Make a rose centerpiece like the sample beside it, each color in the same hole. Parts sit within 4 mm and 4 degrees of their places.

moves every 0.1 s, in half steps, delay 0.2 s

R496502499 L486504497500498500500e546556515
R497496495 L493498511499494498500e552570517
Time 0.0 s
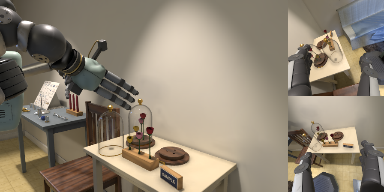C510 R477524404544553573578517440126t500425645i523574647m500574647r477574647e393531310 L408540544559544432419539455126t500576645i523426647m500426647r477426647e286522568

R499486498e544464496 L489488503e542536512
R497470495e544450496 L486476499e533502510
R495458495e544436496 L484462496e532488512
R495450495e548430495 L484452496e536486513
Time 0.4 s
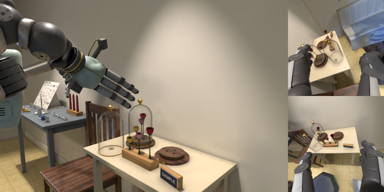C510 R477523404544553573578517440126t500425645i523574647m500574647r477574647e393530310 L409539545560544433420539454126t500576645i523426647m500426647r477426647e288525569

R497446497e552430496 L486450499e538486513
R499450498e550432498 L486456499e536486513
R499456498e546432497 L486460499e534484512
R497462495e544436496 L484464496e534488512
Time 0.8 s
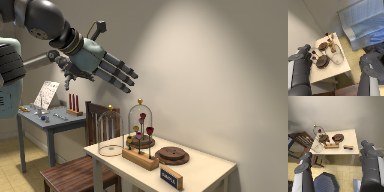C510 R477511404544553573578517440126t500425645i523574647m500574647r477574647e394520310 L409527545560544433420539454126t500576645i523426647m500426647r477426647e288516569

R495460495e544438496 L484464496e534490512
R497464495e546440497 L486468499e536494511
R497462495e546438497 L486466499e536490511
R497458497e546432497 L486460499e536486513
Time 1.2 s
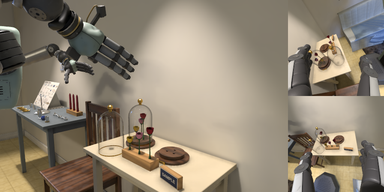C510 R477502404544553573578517440126t500425645i523574647m500574647r477574647e393511310 L409518545560544433420539454126t500576645i523426647m500426647r477426647e288507569

R497460497e546434497 L484462498e534488512
R497468495e546442497 L484472498e534492510
R497478495e542448498 L484484496e533496510
R497490495
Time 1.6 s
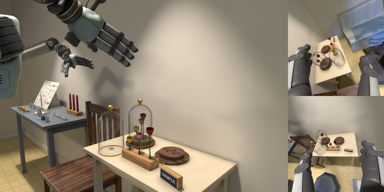C510 R477494404544553573578517440126t500425645i523574647m500574647r477574647e393502310 L409509545560544433420539454126t500576645i523426647m500426647r477426647e288498569

hold
hold
hold
hold
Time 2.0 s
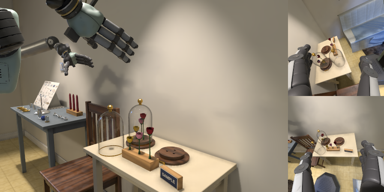C510 R477492404544553573578517440126t500425645i523574647m500574647r477574647e392499310 L409508545560544433420539454126t500576645i523426647m500426647r477426647e288494569

Ri500501500r500501500
Ri500507497r500507497 L484502498
Ri500516492r500516492
Ri500519489r500519489
Ri500514492r500514492
Ri500515489r500515489
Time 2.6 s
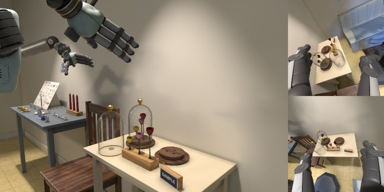C510 R477492404544553573578517440126t500425645i523580644m500574647r477580644e392499310 L409508545560544433420539454126t500576645i523426647m500426647r477426647e288494569

Ri500512491r500512491
hold
hold
R505502503504506509500t500503500i500501499m500498500r500501499
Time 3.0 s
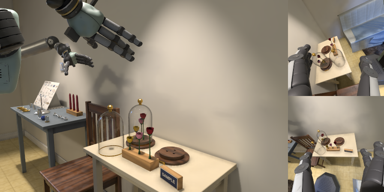C510 R477492404544553573578517440126t500424645i523596634m500574647r477596634e392499310 L409508545560544433420539454126t500576645i523426647m500426647r477426647e288494569

R518506511509514523500t500506500m500494500
R532512520514524534500t500509500m500491500
R541516526518530544500t500510500m500490500
R545522534521536550500t500510500m500490500
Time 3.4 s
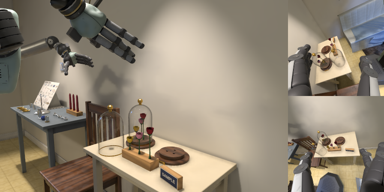C510 R479492405543554572573525437126t500427645i523603629m500571647r477603629e396497310 L409508545560544433420539454126t500576645i523426647m500426647r477426647e288494569

R546526540520540554500t500509500m500489500
R545532544521544557500t500507500m500489500e635458529
R542538545521544557500t500506499m500489499
R538544548520546554500t500506499m500489499
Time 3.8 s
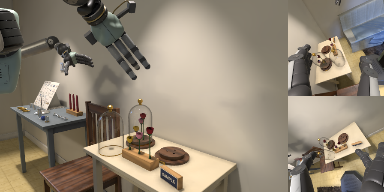C510 R488496412541558570546553429106t500437645i523603629m500560647r477603629e411489310 L409508545560544433420539454126t500576645i523426647m500426647r477426647e288494569

R535550550518546554500t500507500m500489500
R530554553518548554500t500508500m500489500
R526558554518550552500t500509500m500495500
R522566555516550551500t500509500m500495500
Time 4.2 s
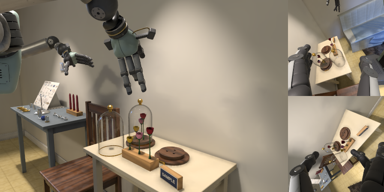C510 R499507424537566566487574433083t500445645i523603629m500546646r477603629e429484315 L409508545560544433420539454126t500576645i523426647m500426647r477426647e288494569

R518570554516550551500t500509500m500495500
R511574554514552551500t500509500
R505580555514554551500t500509500m500497500
R499586555512556550500t500501500i500499501m500493500r500499501
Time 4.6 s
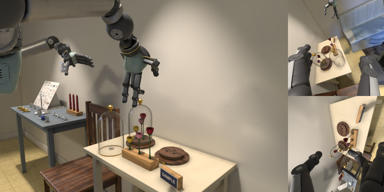C510 R504519435533571562444568453069t500453645i523603629m500540646r477603629e444481323 L409508545560544433420539454126t500576645i523426647m500426647r477426647e288494569

R495588554511556548500t500508499i500495504m500484497r500495504
R487590554509556546500t500502500i500499500m500501500r500499500
R481592551510556544500t500503500i500501499r500501499e574520592
R476584546509552539500
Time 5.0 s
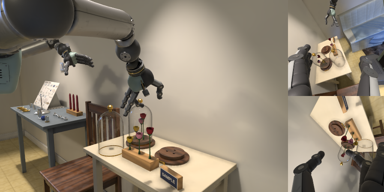C510 R506537448529577557410542489057t500460645i523602629m500534647r477602629e458482335 L409508545560544433420539454126t500576645i523426647m500426647r477426647e288494569

R477570536506544532500
R480556524504532526500m500501500
R486536515502522517500
R492518506502512509500
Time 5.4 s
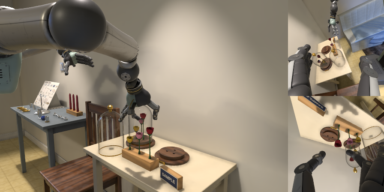C510 R502558460525582551406508533055t500463645i523603629m500535646r477603629e468486347 L409508545560544433420539454126t500576645i523426647m500426647r477426647e288494569

hold
hold
hold
hold
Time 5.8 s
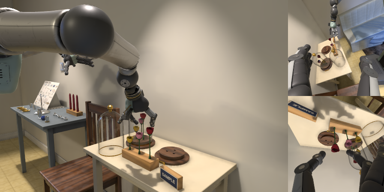C510 R500563462523584549409500542055t500463645i523603629m500536646r477603629e470488351 L409507545560544433420539454126t500576645i523426647m500426647r477426647e288494569

hold
hold
R497500495
hold
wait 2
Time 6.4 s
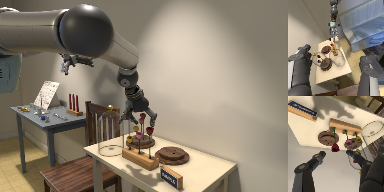C510 R500563462523584550409500542055t500463645i523603629m500536646r477603629e469488350 L409508545560544433420539454126t500576645i523426647m500426647r477426647e288494569

R507514514t500504500m500497500
R515524530t500505500m500495500
R518532537t500505500
R518536535t500505500m500495500
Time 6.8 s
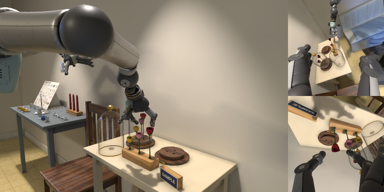C510 R501564463523584550409500542055t500463645i523603629m500535646r477603629e470489352 L409507545560544433420539454126t500576645i523426647m500426647r477426647e288494569

R512536526t500506500m500495500
R506532516t500506500m500495500
R501520506t500506500m500495500
Rt500506500m500495500
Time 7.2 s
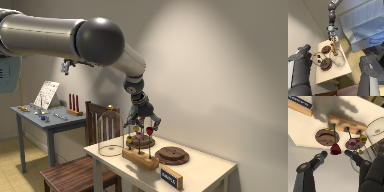C510 R505570471523584550409500542045t500468645i523603629m500530647r477603629e474492360 L409508546560544433420539454126t500576645i523426647m500426647r477426647e288494569

Rt500506500m500495500
Rt500506500m500495500
Rt500502499m500497499
Rt500505498i500497503m500492498r500497503
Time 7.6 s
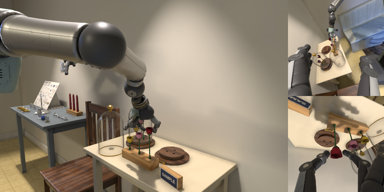C510 R506573472523584550409500542033t500474645i523603629m500525647r477603629e474494361 L409507545560544433420540454126t500576645i523426647m500426647r477426647e288494569

Rt500507497i500494505m500487496r500494505
Rm500488496
Rt500508498i500494505m500488497r500494505
Ri500494505m500489497r500494505
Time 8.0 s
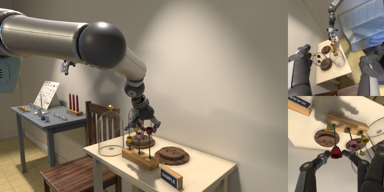C510 R506573472523584550409500542029t500476645i523599632m500523646r477599632e474494361 L409507545560544433420539454126t500576645i523426647m500426647r477426647e288494569

R499498498i500494505r500494505
R499488498i500493505r500493505
R499472498
R499452498
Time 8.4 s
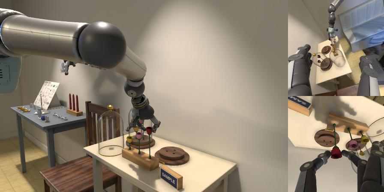C510 R506573472523584550409500542027t500477645i523593637m500522646r477593637e474494361 L409507545560544433420539454126t500576645i523426647m500426647r477426647e288494569

R500434498i500497502r500497502e515474530
R512426509i500496502r500496502
R527428523
R546458540
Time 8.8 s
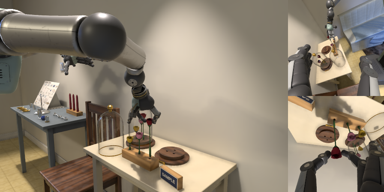C510 R506561473523584550409500542026t500478645i523588640m500521646r477588640e475489361 L409507545560544433420540454126t500576645i523426647m500426647r477426647e288494569

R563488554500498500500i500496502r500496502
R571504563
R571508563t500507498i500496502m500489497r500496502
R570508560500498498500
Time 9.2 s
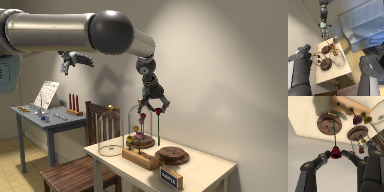C510 R518554483522584550409500541026t500478645i523584643m500521646r477584643e478486370 L409508545560544433420539454126t500576645i523426647m500426647r477426647e288494569

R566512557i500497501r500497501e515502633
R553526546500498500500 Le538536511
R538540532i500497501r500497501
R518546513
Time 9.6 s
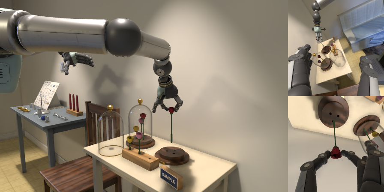C510 R534556496522584550408500540025t500478645i523580644m500521646r477580644e482486388 L410507545560544433420540454126t500576645i523426647m500426647r477426647e288494569

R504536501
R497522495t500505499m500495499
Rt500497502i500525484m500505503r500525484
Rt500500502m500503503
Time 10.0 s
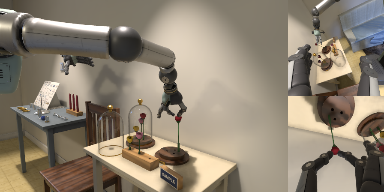C510 R538564500521584550408500539009t500484643i523578645m500511643r477578645e482489396 L410507546560544433421540454126t500576645i523426647m500426647r477426647e288495569

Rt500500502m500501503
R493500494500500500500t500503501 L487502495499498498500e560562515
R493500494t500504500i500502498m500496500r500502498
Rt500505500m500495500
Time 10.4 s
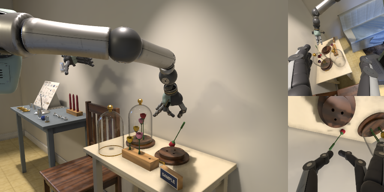C510 R538564500522584550408500540012t500484645i523602630m500513646r477602630e482490396 L409507546560544433421540454126t500576645i523426647m500426647r477426647e288495569

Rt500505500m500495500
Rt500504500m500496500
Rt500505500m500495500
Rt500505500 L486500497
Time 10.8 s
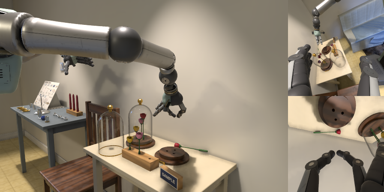C510 R539564499522584550408500540002t500489645i523602629m500508647r477602629e482490395 L409507545560543433421540454126t500576645i523426647m500426647r477426647e291501569

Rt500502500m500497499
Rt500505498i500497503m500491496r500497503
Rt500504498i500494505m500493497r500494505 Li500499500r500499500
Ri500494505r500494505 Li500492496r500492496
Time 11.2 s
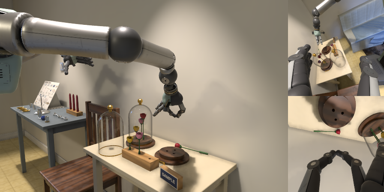C510 R539564499522584550408500540000t500491645i523602629m500506647r477602629e482490395 L409507545560543433421540454126t500576645i523426647m500426647r477426647e291501569

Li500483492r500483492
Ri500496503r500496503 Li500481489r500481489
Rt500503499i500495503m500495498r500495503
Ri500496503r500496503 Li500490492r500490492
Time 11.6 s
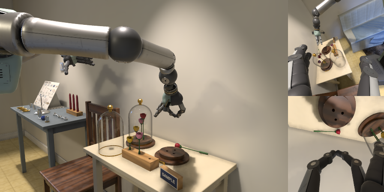C510 R539564499522584550408500540000t500492645i523597634m500506647r477597634e482490395 L409507545560543433421540454126t500576645i523415642m500426647r477415642e291500569

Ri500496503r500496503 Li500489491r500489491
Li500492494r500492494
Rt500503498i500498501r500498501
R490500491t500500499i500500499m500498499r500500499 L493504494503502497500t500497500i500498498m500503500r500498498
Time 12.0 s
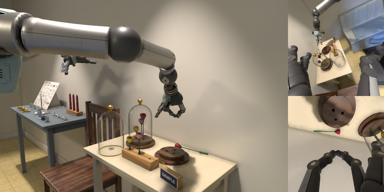C510 R539564499522584550408500540000t500492645i523592637m500506647r477592637e482490395 L409507545560543433421540454126t500576645i523401632m500426647r477401632e291500569

R480496479t500489500i500505496m500510500r500505496 L503508488513508489500t500493500m500507500e556512522
R474490465t500476501i500510493m500525501r500510493 L517514480523516481500t500490500m500510500e572514526
R469484451t500472500i500511492m500530500r500511492 L530518470531526473500t500489500m500510500e594524529
R465482440 L540520464537532468500t500490500m500510500e614534530
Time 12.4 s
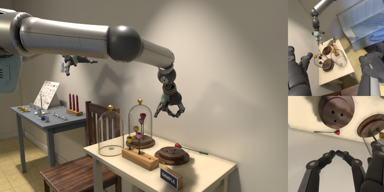C510 R537564498522584550408500540000t500490645i523591637m500507647r477591637e482490393 L411508544559544433420544459126t500573645i523398630m500429647r477398630e292500570

R463480433 L544522461539536466500t500492500m500511500e615522528
R460476428 L544522461539536466500t500494500m500511500e612514523
R457476424t500498500i500502498m500501500r500502498 L544522461539536466500t500494500m500511500e608498522
R456478426 L542522461539536466500t500494499m500511499e605500515
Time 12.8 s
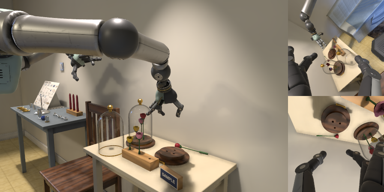C510 R529558484522584550408500540054t500464645i523601631m500536647r477601631e480488379 L421513537553550432429571497099t500560646i523398629m500444647r477398629e305501574

R457478424 L544522463542536465500t500493499m500511500e609506510
R457480424 L544522461539536466500t500492499m500511500e608506506
R457484424500496500500 L544522461539536466500t500492499m500512500e598490505
R454484425502494500500 L544522461539536466500t500491500m500510500e592484502
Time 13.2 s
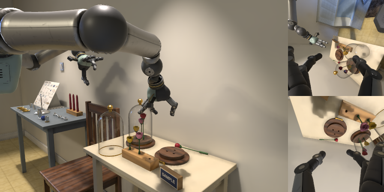C510 R520553468522584550408500540056t500463645i523601631m500536647r477601631e475485361 L431518528548558434454581537080t500554645i523398629m500456646r477398629e319501577

R455486423502492500500 L544522461541536467500t500491500m500505500
R455490421502490500500 L542522461541538467500t500491500m500504500
R455494421501488502500 L542524461539538466500t500491500
R455496423500488500500 L544524463539536466500t500490500
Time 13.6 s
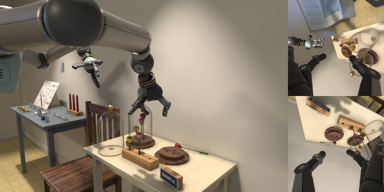C510 R511550452520583552407500536056t500463645i523601631m500536647r477601631e465484344 L442523520545566440488572569061t500545645i523398629m500466647r477398629e334498577

R455498423500488500500 L542522463539536466500t500496500i500500501m500508499r500500501
R457498424502488500500 L540522462539536466500t500499500m500501500
R458498426502488500500 L542524461539536466500t500498500m500499500
R461500431502488500500 L542522463539536466500t500496500
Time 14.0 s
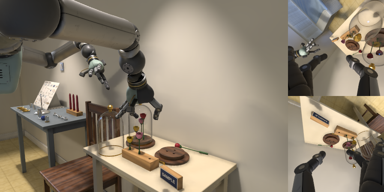C510 R502549437516583554404500528056t500463645i523601631m500536647r477601631e452483329 L451528513546570446522550584050t500537645i523397629m500469646r477397629e347498575

R466502438500490500500 L540522464537534468500t500496500
R469502449500492500500 L532518471531528473500
R476500463500494500500 L522512479524520479500
R483500475500496500500e523510514 L512508486515514487500
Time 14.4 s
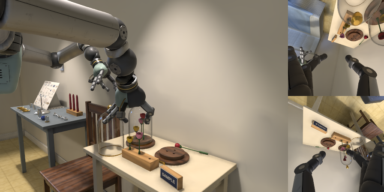C510 R493549421511582556402500519056t500463645i523601631m500536647r477601631e437480319 L462534505551573455556512582048t500534645i523398629m500469646r477398629e358497572

R491500487
L499502498
L496500499
R496500499
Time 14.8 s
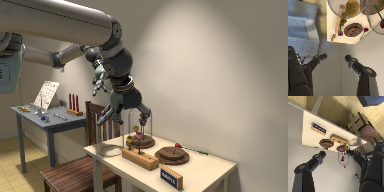C510 R491549417510582557401500517056t500463645i523601631m500536647r477601631e431481316 L465535502553573458563499577048t500534645i523398630m500468646r477398630e362497570

hold
hold
R494500499
hold
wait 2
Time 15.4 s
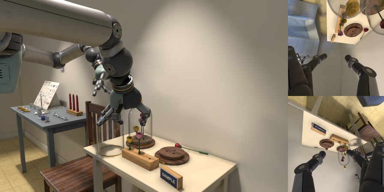C510 R490549417510582556401500517056t500463645i523601631m500536647r477601631e431481316 L465535502553573457563499578048t500534645i523398630m500468646r477398630e362497570

B502499500
B509496500
B519491500
B530486499
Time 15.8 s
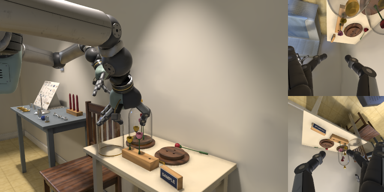C510 R491549417510582556401500517056t500463645i523601631m500536647r477601631e431481316 L465535503553573457563499578048t500534645i523398630m500468646r477398630e363497570

B539482499
B546479499
B549478499
B550477499
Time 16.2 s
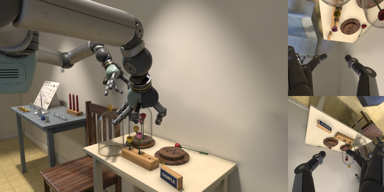C510 R506549420510582556402500517056t500463645i523601631m500536647r477601631e444481318 L481535505553573457563499578048t500534645i523398630m500468646r477398630e376498572

B548478500
B545479500
B539482500
B530485499
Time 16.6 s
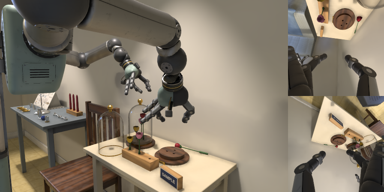C510 R526549423510582556402500517056t500463645i523601631m500536647r477601631e467481323 L501535509553573457563499577048t500534645i523398630m500468646r477398630e400497577

B521489498
B512494499
hold
hold
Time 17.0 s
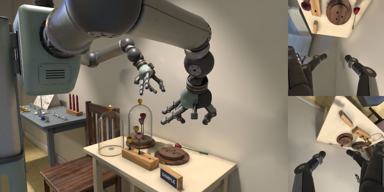C510 R543550423510582557402499518056t500463645i523601631m500536647r477601631e486481327 L518535509553574457564499577048t500534645i523398630m500468646r477398630e417498578

hold
hold
hold
hold
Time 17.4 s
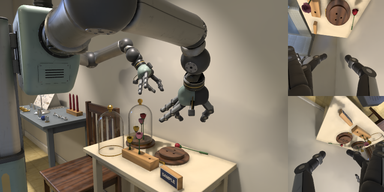C510 R542549425510582556402500518056t500463645i523601631m500536647r477601631e488481328 L517535511553573457563499577048t500534645i523398630m500468646r477398630e417498579

hold
hold
hold
L498500500
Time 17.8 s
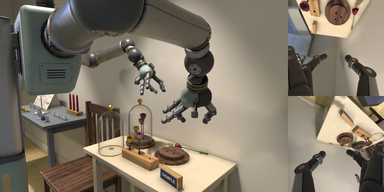C510 R543550425510582556402500518056t500463645i523601631m500536647r477601631e488481328 L519536511553573457564500577048t500534645i523398630m500468646r477398630e418498579

L514516503500494508500
L529536507500486516500
L541550508499480520500
L549558512501476523500
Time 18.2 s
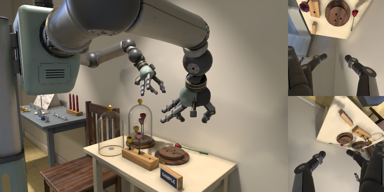C510 R543549425510582556402500518056t500463645i523601631m500536647r477601631e488481328 L520538512551575459561502579048t500534645i523398630m500468646r477398630e419498578

L549560512500476525500
L549558512500476527500
L549560512502476527500
L549562512502476527500
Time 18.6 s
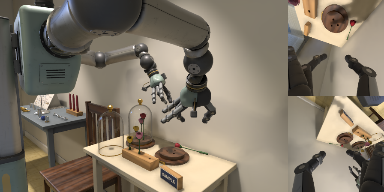C510 R543550425510582556402500518056t500463645i523601631m500536647r477601631e488481328 L530550514544583466547511587048t500533645i523398630m500468646r477398630e432498570

L542566512500474525500
L534566514501476523500
L521562513501486515500
L511554513501494504500
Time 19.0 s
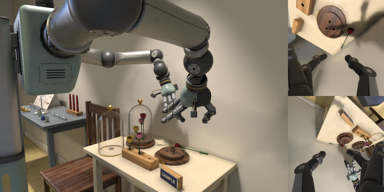C510 R543550425510582556402500518056t500463645i523601631m500536647r477601631e488481328 L541566517530591473525519595048t500533645i523398630m500468646r477398630e447497556

L503554513
L497554512
L495556513500500500500
L495556511
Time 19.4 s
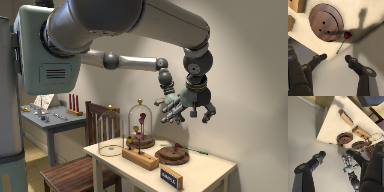C510 R543549425510582556402500518056t500463645i523601631m500536647r477601631e488481328 L544579520527593475520520596048t500533645i523398630m500468646r477398630e452501547

L493556511
L493552511
L491548510
L492538508
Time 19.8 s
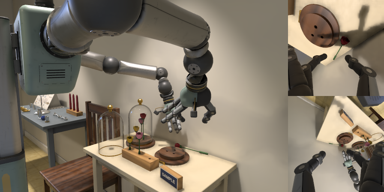C510 R543549425510582556402500518056t500463645i523601631m500536647r477601631e488481328 L544590522527593475520520596048t500533645i523398630m500468646r477398630e452506545

L495522505
hold
hold
hold
